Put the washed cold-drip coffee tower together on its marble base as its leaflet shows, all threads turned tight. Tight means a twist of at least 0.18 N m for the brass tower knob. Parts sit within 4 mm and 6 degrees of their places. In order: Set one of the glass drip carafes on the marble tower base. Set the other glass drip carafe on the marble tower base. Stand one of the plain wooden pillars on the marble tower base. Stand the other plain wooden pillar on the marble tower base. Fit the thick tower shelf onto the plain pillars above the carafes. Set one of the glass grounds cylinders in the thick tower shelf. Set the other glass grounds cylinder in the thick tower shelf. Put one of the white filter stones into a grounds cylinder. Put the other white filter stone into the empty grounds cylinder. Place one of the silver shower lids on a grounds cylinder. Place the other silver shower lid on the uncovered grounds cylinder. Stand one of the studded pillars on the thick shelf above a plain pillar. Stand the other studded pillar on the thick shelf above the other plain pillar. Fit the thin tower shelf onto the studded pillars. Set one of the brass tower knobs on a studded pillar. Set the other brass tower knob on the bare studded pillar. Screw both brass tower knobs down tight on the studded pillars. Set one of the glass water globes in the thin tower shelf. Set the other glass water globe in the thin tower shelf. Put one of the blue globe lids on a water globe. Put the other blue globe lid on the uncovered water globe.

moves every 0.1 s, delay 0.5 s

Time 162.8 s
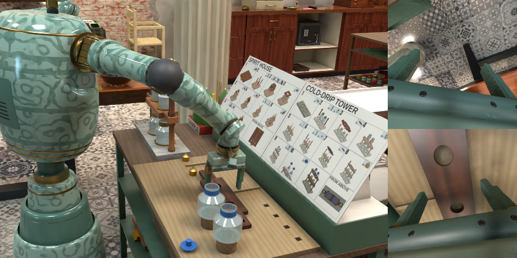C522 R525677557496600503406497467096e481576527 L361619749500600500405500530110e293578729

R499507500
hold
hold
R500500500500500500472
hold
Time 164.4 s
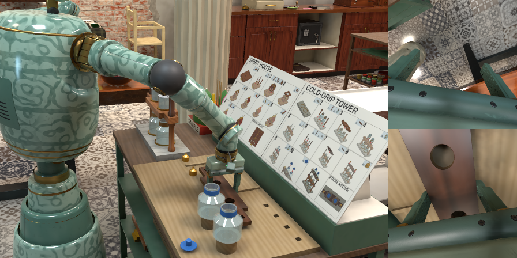C522 R525680558498600503405499468079e482577528 L361619749500600500405500530110e293578729

R480455525
R479457526
R478457528
R478457528
R478457528
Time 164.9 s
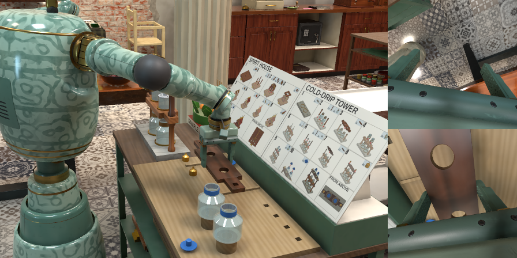C522 R519656567499600503405500468079e473572520 L361619749500600500405500530110e293577729

R478458528500500501500e513503511
R478458528
R478457529
R477460530499499500500
R474465533
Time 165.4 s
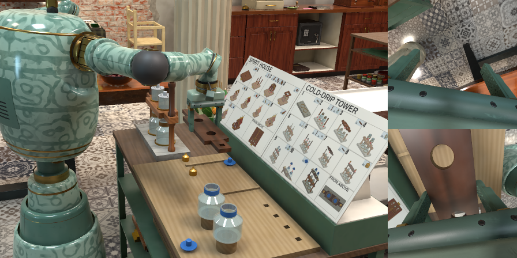C522 R509632582499600502405500468079e472568520 L361619749500600500405500530110e293577729

R471478538
R468490542e534516553
R466496545e529505557
R465498544e522493556
R464498544e517487557
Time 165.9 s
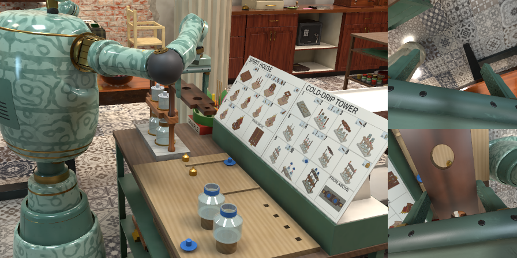C522 R498609598500600501405500468079e483570529 L361618749500600500405500530110e293578729

R465499544500500501500e512482556
R466499544e506482559
R467499543500499500500e502485558
R469500540e497490556
R471500536500500501500e494495551
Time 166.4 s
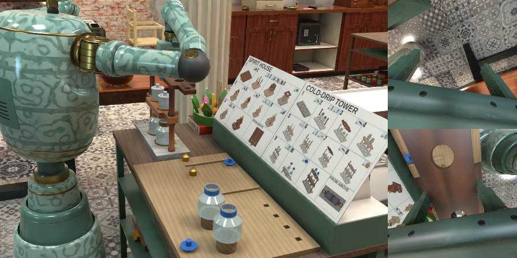C522 R482604621499600500406500467079e500575557 L361619749500600500405500530110e293578729

R476500530
R481500524
R485500518
R489500513
R494500507
